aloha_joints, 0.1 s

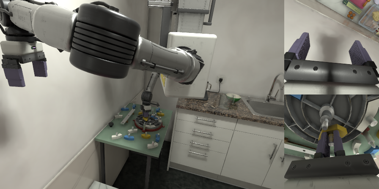R joints 3 75 -73 116 26 -45 44, 154 -402 913, 0 0 -100, -37 93 0, 13. L joints 114 57 -101 95 104 -98 38, 525 358 1427, 0 0 -100, 0 100 0, 94. Torso joints 605. Base. Camera 183 814 1572, 1 -93 -36, -100 -3 6
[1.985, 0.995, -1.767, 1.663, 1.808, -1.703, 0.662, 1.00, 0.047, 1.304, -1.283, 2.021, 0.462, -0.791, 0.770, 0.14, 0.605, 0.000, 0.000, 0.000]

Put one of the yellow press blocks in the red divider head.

[1.985, 0.995, -1.767, 1.663, 1.807, -1.703, 0.661, 1.00, 0.046, 1.291, -1.284, 2.002, 0.459, -0.785, 0.766, 0.00, 0.605, 0.000, 0.000, 0.000]
